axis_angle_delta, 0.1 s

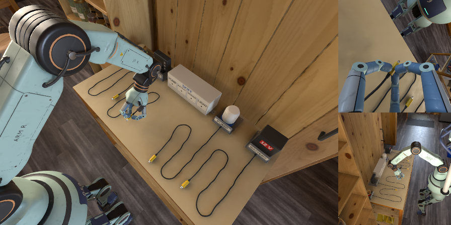R 394 80 887, -55 -1 -84, -37 90 23, 9, tips 0 -15 133, 8 5 130, -11 8 133. Base. Camera 242 -315 1553, 38 37 -85, 72 -70 1

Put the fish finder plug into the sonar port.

position: 0.9 -0.7 1.3; rotation: -0.39 -0.52 -0.76 13.6; gripper: 0.0; thumb: 0.0 0.7 -0.5; index: -0.1 -0.1 0.0; middle: 0.7 -0.9 -0.7
